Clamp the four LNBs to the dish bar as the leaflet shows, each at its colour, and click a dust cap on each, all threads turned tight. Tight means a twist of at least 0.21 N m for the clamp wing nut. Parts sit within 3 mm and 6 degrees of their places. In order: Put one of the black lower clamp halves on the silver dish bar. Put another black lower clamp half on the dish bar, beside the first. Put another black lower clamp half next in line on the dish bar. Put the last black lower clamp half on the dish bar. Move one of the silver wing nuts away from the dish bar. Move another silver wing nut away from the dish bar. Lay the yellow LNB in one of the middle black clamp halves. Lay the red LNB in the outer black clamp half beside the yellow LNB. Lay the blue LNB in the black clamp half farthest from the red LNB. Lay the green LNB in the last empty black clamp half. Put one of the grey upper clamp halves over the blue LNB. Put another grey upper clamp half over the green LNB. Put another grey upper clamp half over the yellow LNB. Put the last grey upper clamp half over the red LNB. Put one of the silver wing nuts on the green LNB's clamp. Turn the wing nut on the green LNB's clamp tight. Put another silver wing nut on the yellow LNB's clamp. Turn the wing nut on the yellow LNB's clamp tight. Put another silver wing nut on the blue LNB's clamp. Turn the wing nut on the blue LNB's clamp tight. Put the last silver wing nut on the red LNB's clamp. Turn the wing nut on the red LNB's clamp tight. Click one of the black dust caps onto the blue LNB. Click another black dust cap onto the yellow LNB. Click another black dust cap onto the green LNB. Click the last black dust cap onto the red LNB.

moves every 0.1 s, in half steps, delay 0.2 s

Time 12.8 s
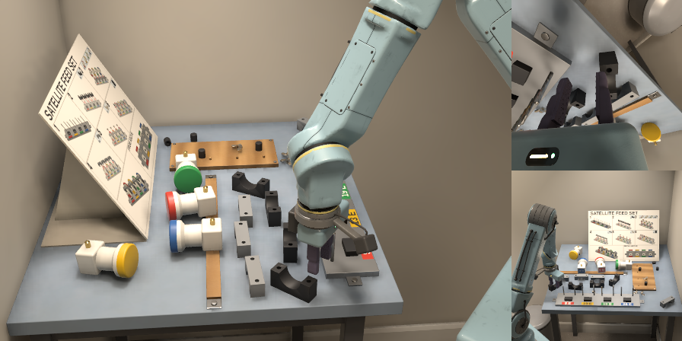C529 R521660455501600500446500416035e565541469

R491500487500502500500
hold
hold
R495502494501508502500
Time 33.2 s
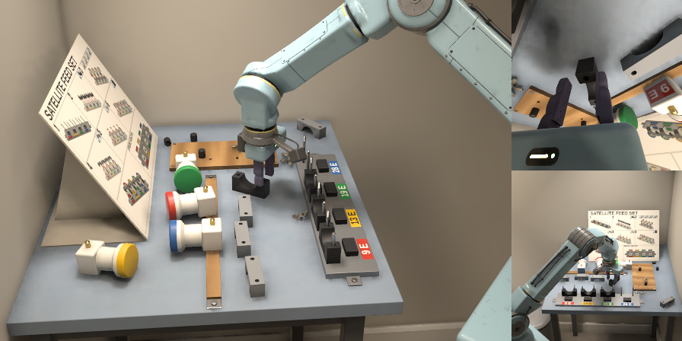C529 R502664528501600501452501412035e566567507

hold
hold
R500500500500500500478
hold
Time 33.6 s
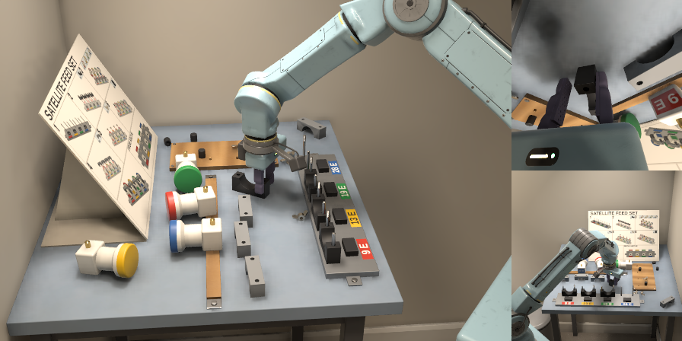C529 R503668528501600501452501412035e565568507

hold
hold
hold
hold
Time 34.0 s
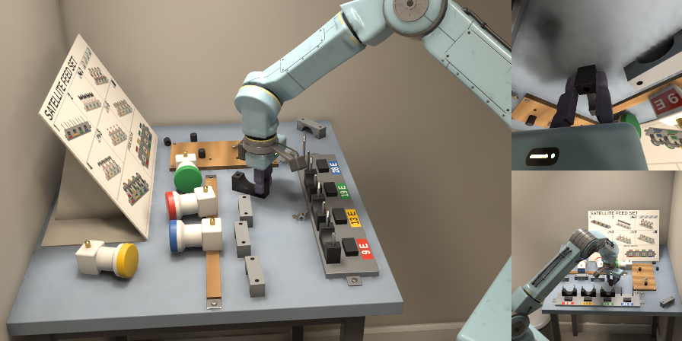C529 R503668528501600501452501412024e565568507

hold
hold
R501478502
R504450502500504500500
R512416508500516500500
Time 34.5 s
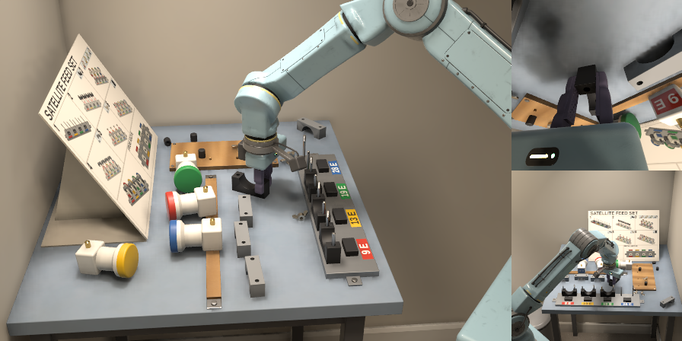C529 R503667528501600501452501412023e565568507

R523394517500530500500
R546412534500560500500
R569444552500588500500
R578474559498600501500
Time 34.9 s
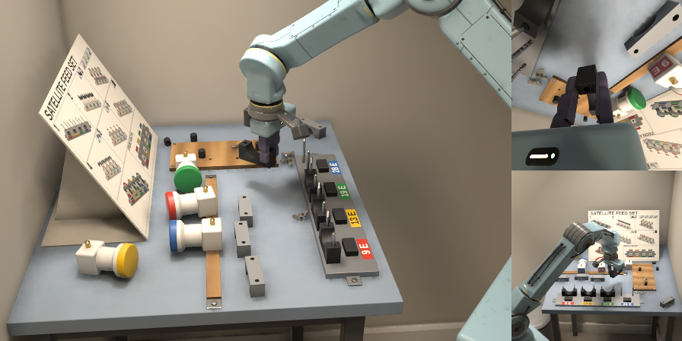C529 R506648531500600501437501422023e571559504

R573494553498594501500e534482505
R554512541500570500500
R532520525500540500500
R514516509500516500500
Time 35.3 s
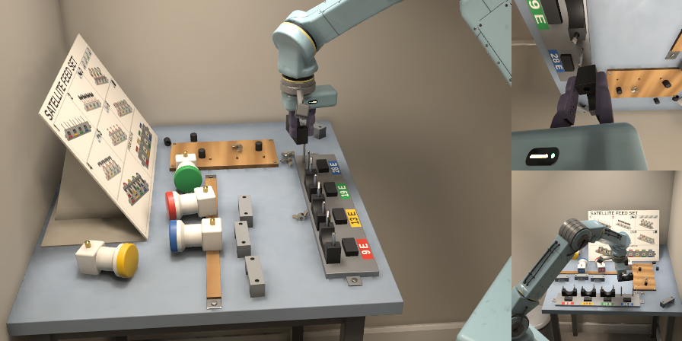C529 R523644543500600501401500483023e580551502

hold
hold
hold
hold
R500508500
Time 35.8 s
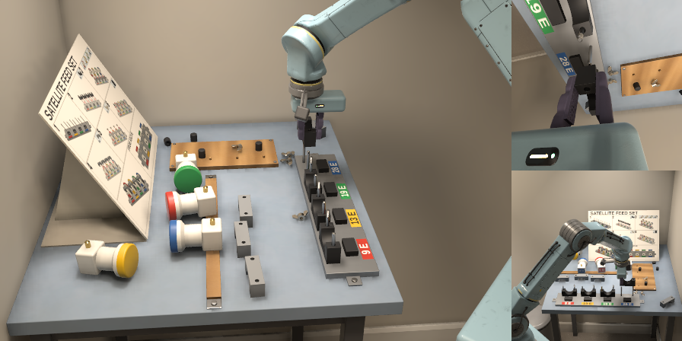C529 R526646545500600501400500495023e581551503

R500520500
R500528500
R500530500
R500542500
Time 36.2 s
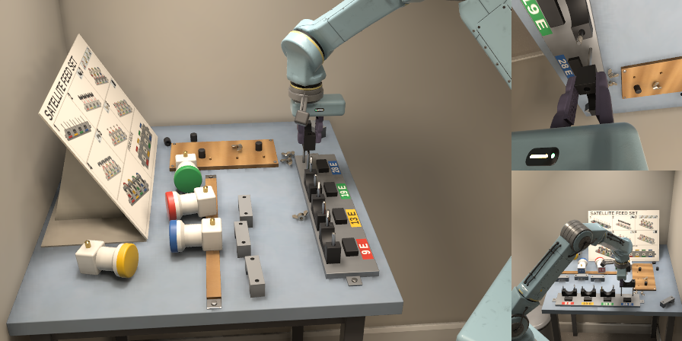C529 R525649545500600501400500494023e580552504

R500552500
R500550500
R500540500
R500528500
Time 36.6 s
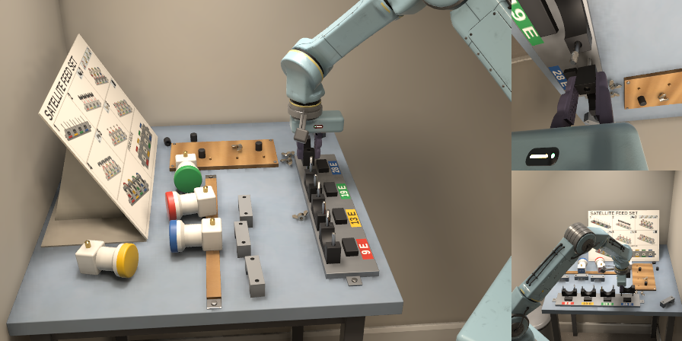C529 R525659545500600501400500494023e578556506

R500522500
hold
hold
R497504500499500498510
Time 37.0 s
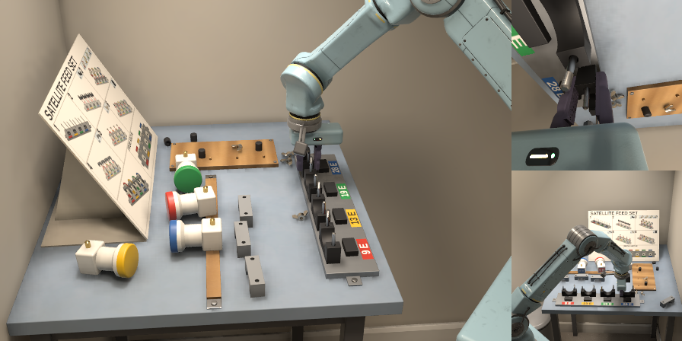C529 R525664545500600501400500494023e575560508

R497504500499500498508
hold
hold
hold
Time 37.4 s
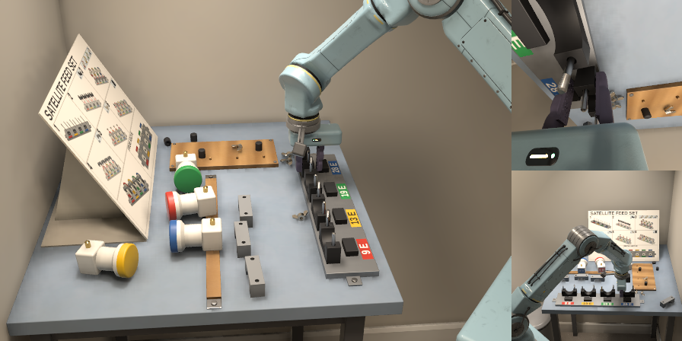C529 R525665545501600500400501494031e575560509

hold
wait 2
R500478500
R498454501500504500500
R497434508500518497500
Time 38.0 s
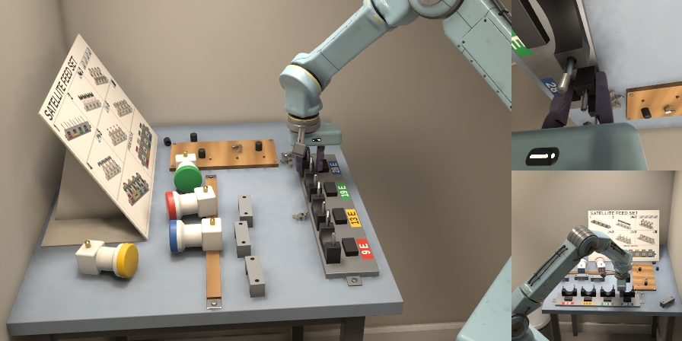C529 R525665545501600500400501494031e575560509

R493432517502536493507e497482479
R488456529504562486500e473506484
R484486540507586481500e447536491
R480502544511596480500
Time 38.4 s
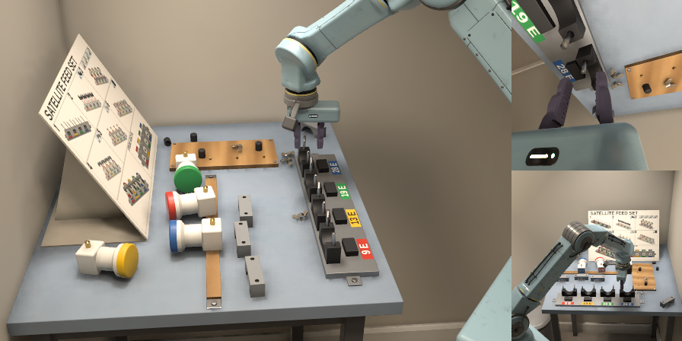C529 R524651548505600501401504515038e576555504

R481502545516598478500
R481502545520596480500
R481512545523594480500
R486542542524584482500
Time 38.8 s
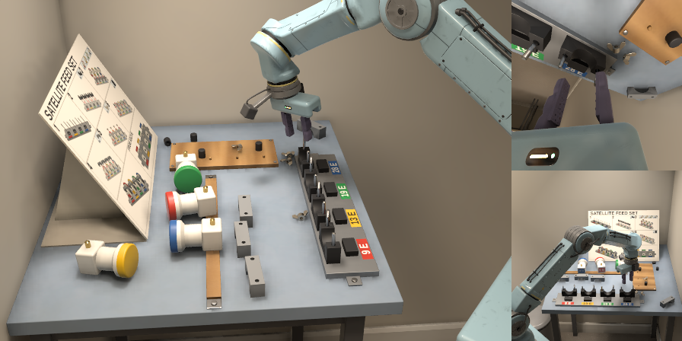C529 R520650557522598502438512577038e563566503

R490568535524570485500
R500570521515542490500
R508550506506514498500
R508526503
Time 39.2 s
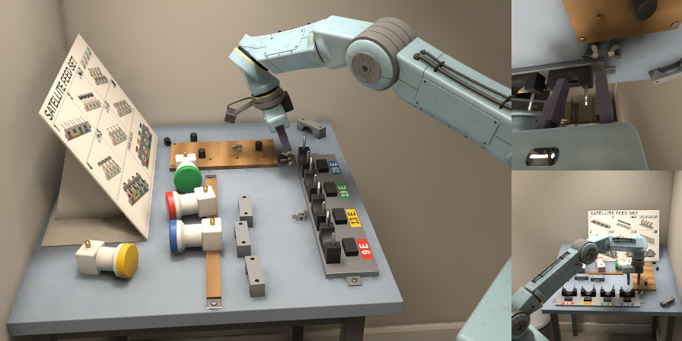C529 R517660565535594502492501600038e552587505

hold
R500500500500500500500
hold
R501502502
R507514502
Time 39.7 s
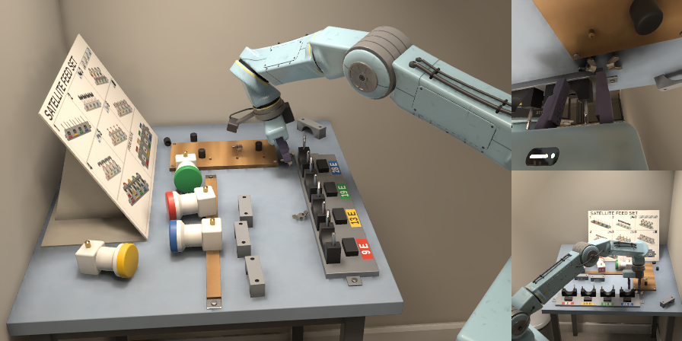C529 R518664566535594502495499600038e551591506

R511526504
R511528501
R509522498
R503510497
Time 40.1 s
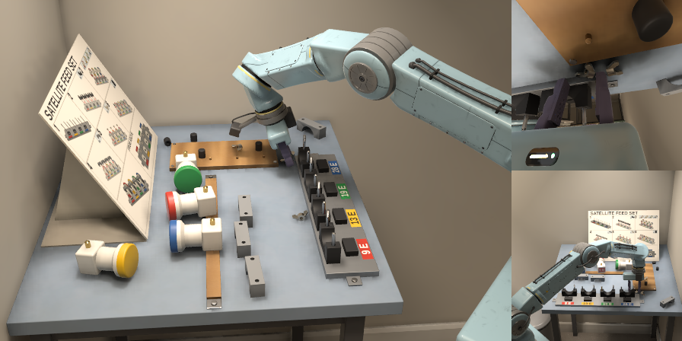C529 R519667566535594502495499600038e551592507

hold
hold
R500502500500500500462
hold
R500500500
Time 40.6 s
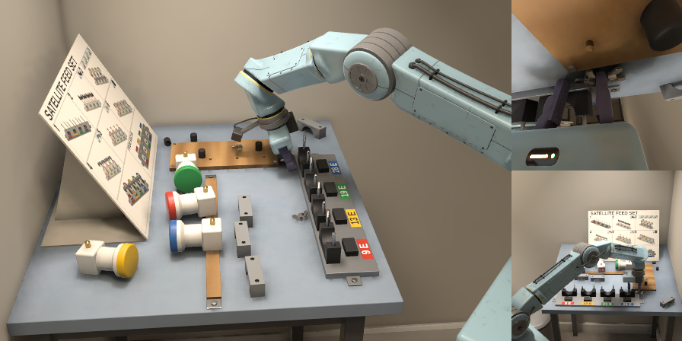C529 R521670566535594502495499600038e551592507

hold
hold
hold
hold
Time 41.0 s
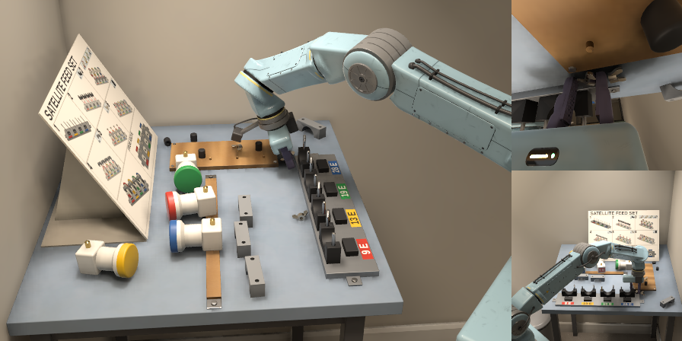C529 R521670566535594502495499600026e551592507

hold
R499478498500498500500
R493456492500492500500
R469444471500466503500e500446473
R444452448498438504500
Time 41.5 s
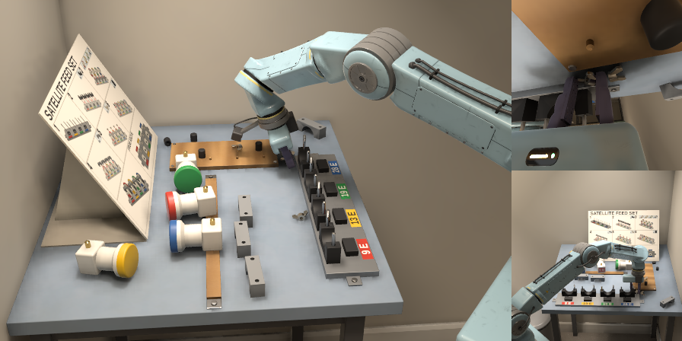C529 R520669566535594502494499600026e551591506

R427474431500418503500
R424504428502412499500
R441534445502434496500
R466550466502462499500
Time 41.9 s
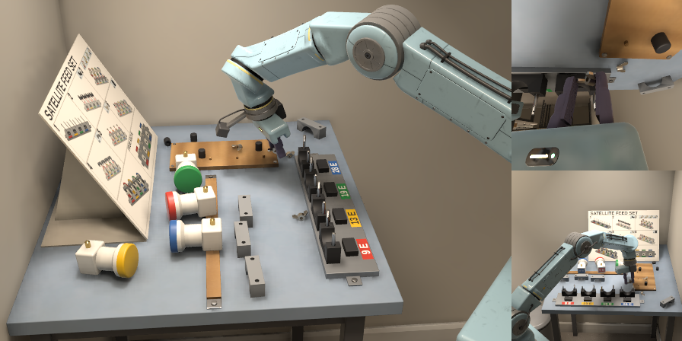C529 R510659556529594515454500589026e550579497

R485546486502482499500
R496532495
R499516498
R500506500498500501500
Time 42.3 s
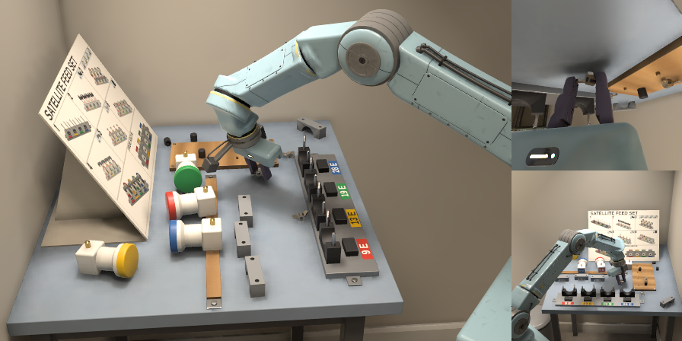C529 R501668548524593526426500568026e545580491

hold
hold
R498500501500500500510
R497500503
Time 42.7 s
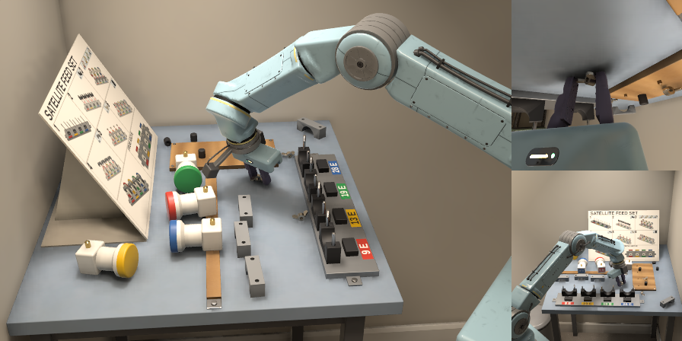C529 R501670548524594526426500567026e545581492

hold
hold
hold
hold
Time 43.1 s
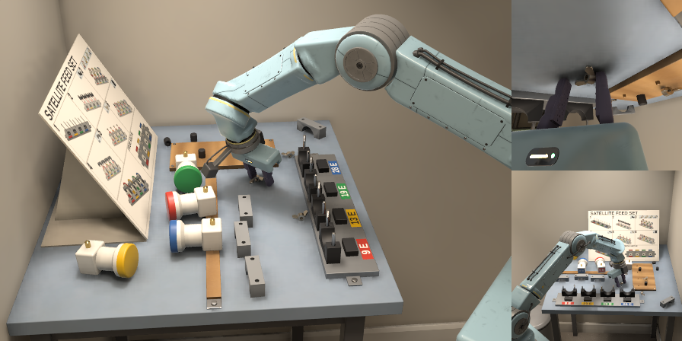C529 R500670548524594526426500567036e545582492

hold
R496480495
R498460486500504500500
R514452456498522501500
R535458424498540501491
R551472400498554501500e519426452
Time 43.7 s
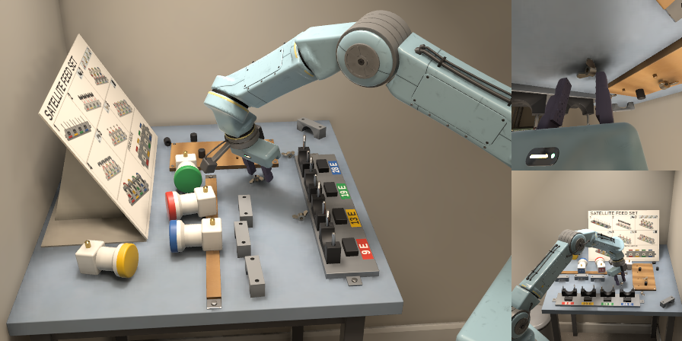C529 R500666547524594526427500568036e545579490

R559488388498562501500
R560500389499564498500
R555506402500558497500
R544520435500540497500
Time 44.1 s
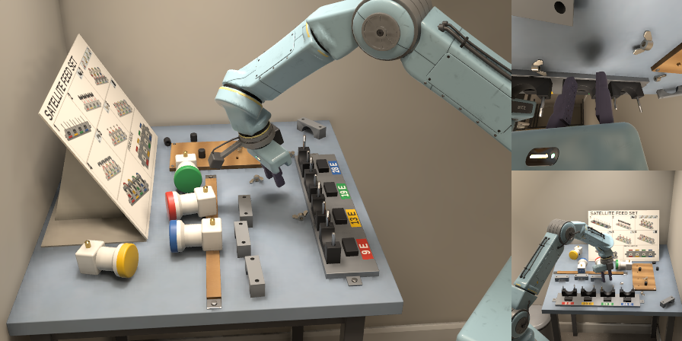C529 R510660526530594515457499590027e549564480

R527530474500516497500
R512522495
R503506497499502498500
R500500500
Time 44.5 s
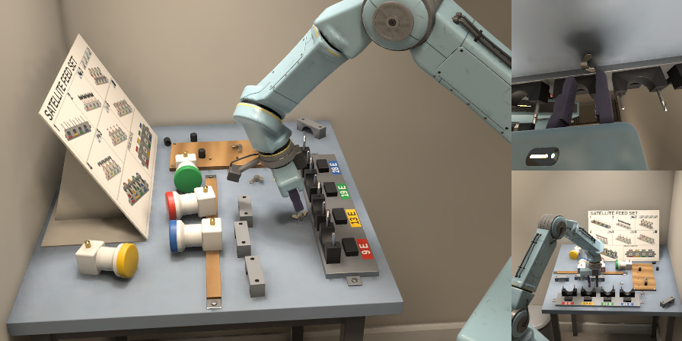C529 R520663512534594506485499599027e549559473

hold
hold
hold
R506514500
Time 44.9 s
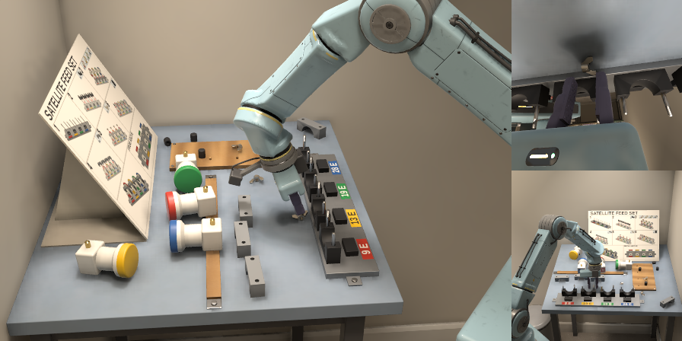C529 R520664512535594505486500599027e549560474

R510528499
R510528499
R509520498
R506510498
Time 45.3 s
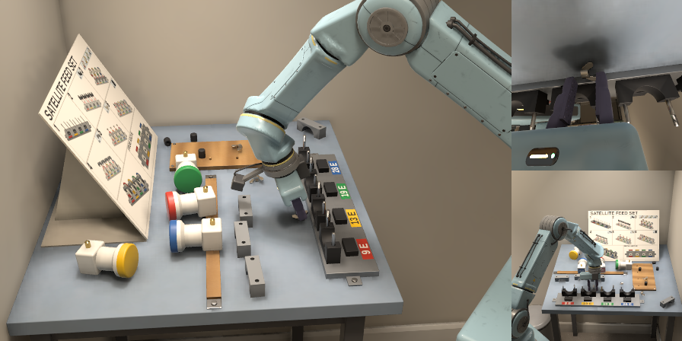C529 R521668512535594505486500599027e548561474

R502504499
hold
R500500500500500500473
hold
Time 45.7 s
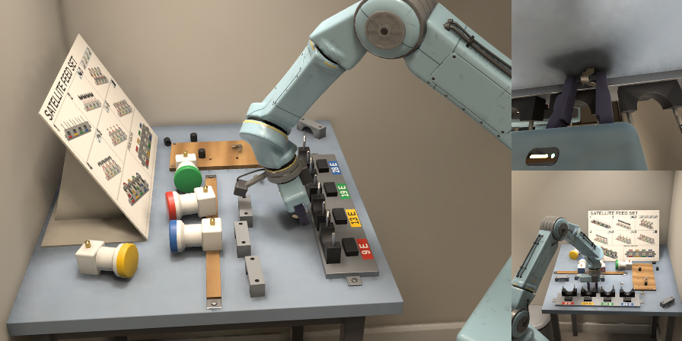C529 R522670512535594505486500599027e548562474

hold
hold
hold
hold
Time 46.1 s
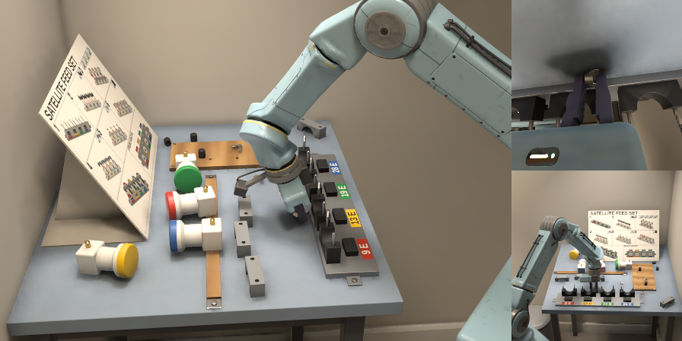C529 R522670512535594505486500599014e548562474

hold
hold
R498480501498496501500
R495462504498488504500
R489462509494460508500
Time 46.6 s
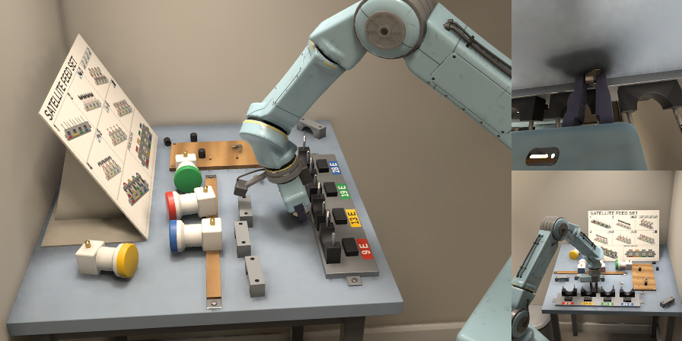C529 R522670512535594505486500599013e548562474

R480472517489430512500e535472522
R476484521489416515500e536476532
R476494524492410515500e532482531
R474500522496406511500e526488527
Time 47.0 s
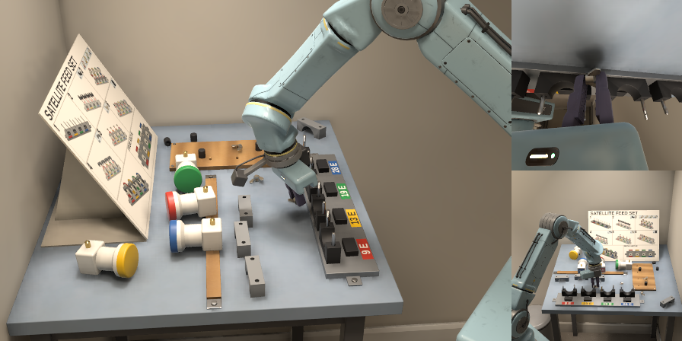C529 R519662514525596511450503587013e553556476

R476500521502408509500e522492526
R474500522507410508500
R473500521510408505500
R475502519513408502500
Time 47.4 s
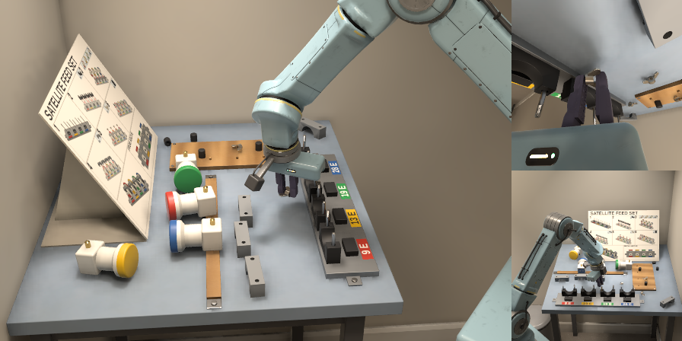C529 R513662519506598520406499533013e559553482

R476506521517414501500
R480520517517428501500
R486532512513450499500
R492534507508472501500
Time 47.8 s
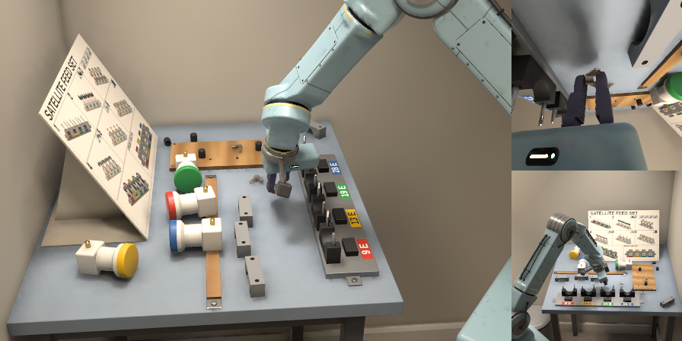C529 R508664524488595528406498466013e562553486

R497528503504490499500
R500516500
hold
hold
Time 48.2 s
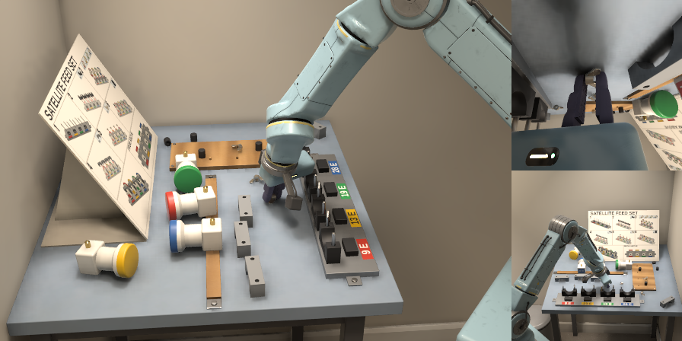C529 R507670525484594530414501449013e559556487

R499500498498500501514
R497500500
hold
hold
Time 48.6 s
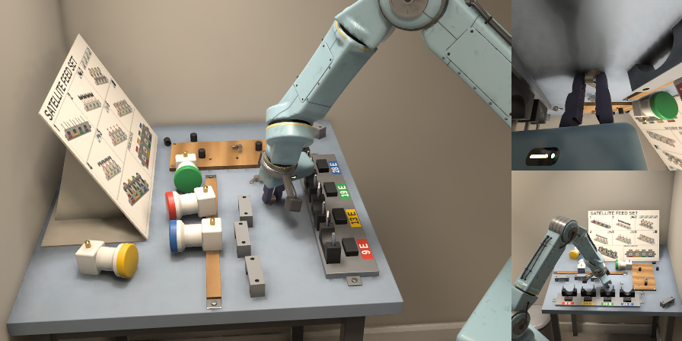C529 R506670525483594529414501449020e558557487

hold
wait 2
R503478495
R501454489
R482428476501494502500
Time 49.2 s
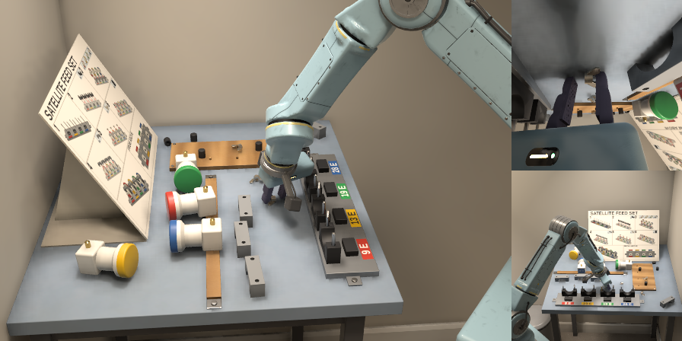C529 R506670525483594529414501449027e558557487

R456418461500486500531e531466489
R430438444500478500500e508488491
R406466431500474503500
R392490422500470503500
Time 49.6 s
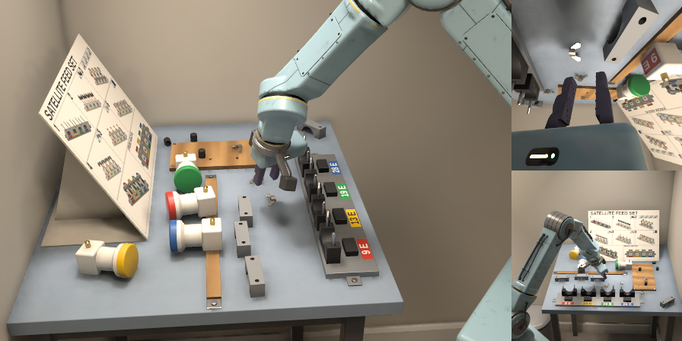C529 R500654518481594528418500443032e564550485

R392498422501468502500
R393500423503470503500
R394500420501470504500
R396500420502470506500
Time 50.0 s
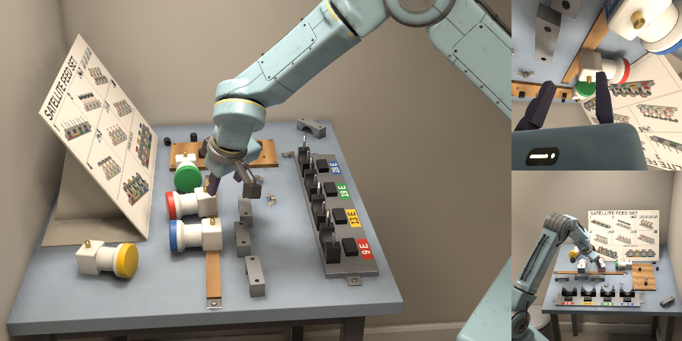C529 R477652501474594524433500426058e557555481

R396500423502470506500e448558476
R395500422504470505500e446568475
R396500426505472506500
R402502426504472507500
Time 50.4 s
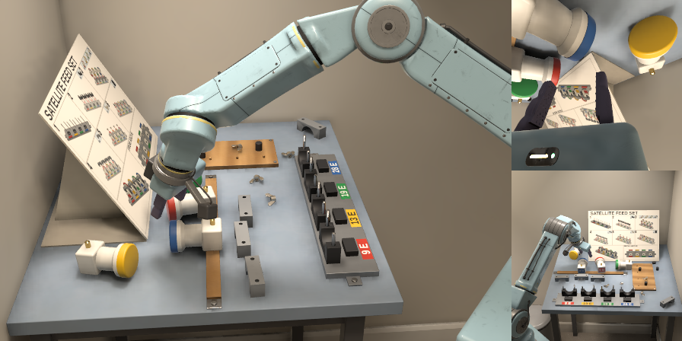C529 R453652484466592518452499412058e545566475

R410504436504476507500
R433516460504484505500
R457528481503492503500
R480522499
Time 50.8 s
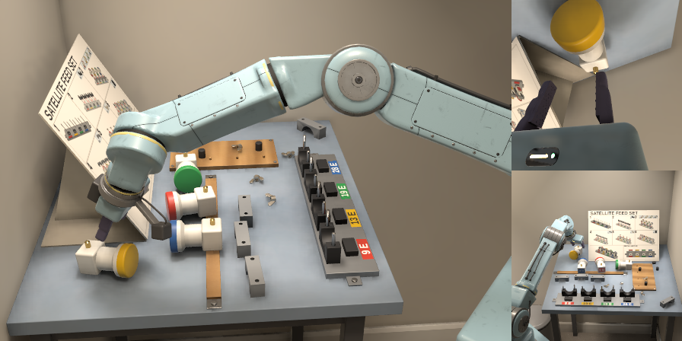C529 R434652470460590514468501405058e533583466

R494510502
hold
hold
R503504497500498500500
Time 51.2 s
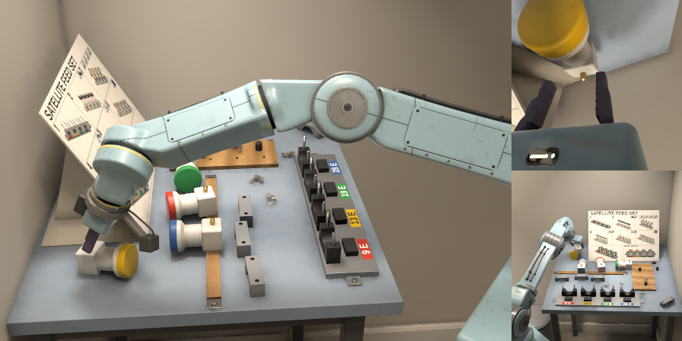C529 R429656468458590514472502404058e530592463

R503508497
R494520500
R487532503
R487532506
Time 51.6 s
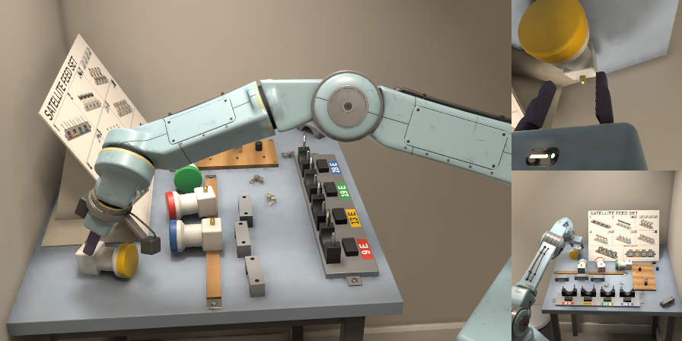C529 R429658467458590513473502404058e530592463

R491524508
R495512504
hold
hold
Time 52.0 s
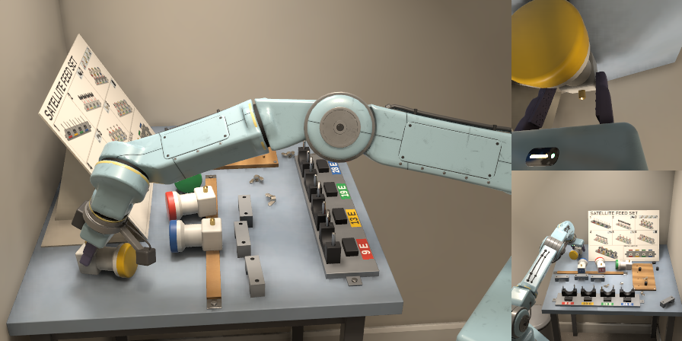C529 R426664469458590513473501404058e528599462

R500500500500500500475
hold
hold
hold
